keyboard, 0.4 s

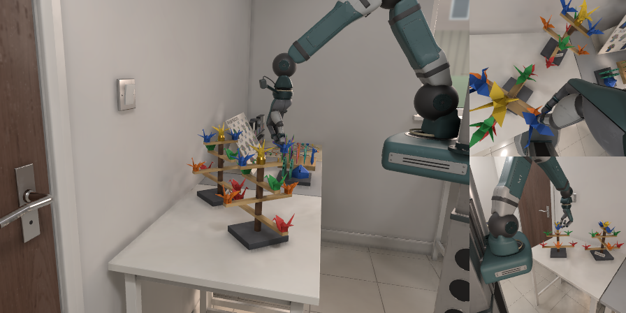R 150 213 1107, 20 80 -57, -27 60 75, 0, tips 15 38 125, 16 56 126, 7 44 70. Base. Camera 506, 1 23 97, 100 -3 0

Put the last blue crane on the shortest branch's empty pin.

> a15 f3 s11 q3
